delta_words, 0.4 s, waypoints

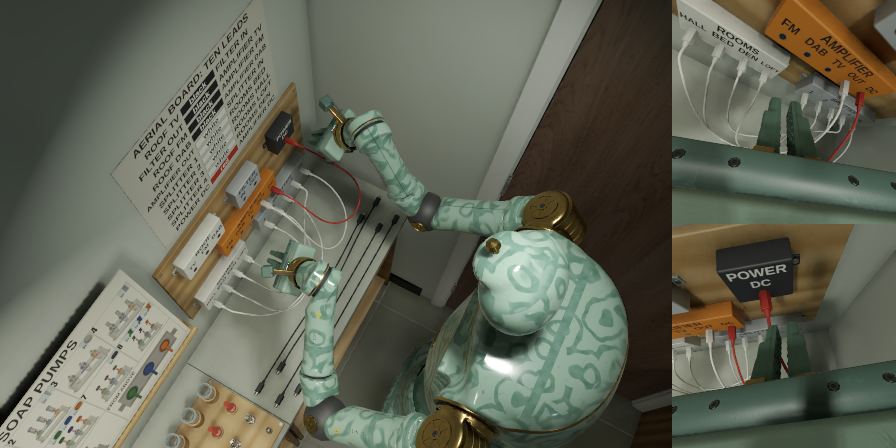R -69 1167 756, -58 71 40, 48 -10 87, 8. L -165 1270 496, -56 66 51, 35 -37 86, 8. Base. Camera 1593, -2 91 42, 100 2 0

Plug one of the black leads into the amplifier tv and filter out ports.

R right 55 down 30 away 28 tipaway 9 cw 12 tipright 6 open 1 L left 77 down 5 near 139 tipnear 17 ccw 6 tipleft 6 open 1 B500500500
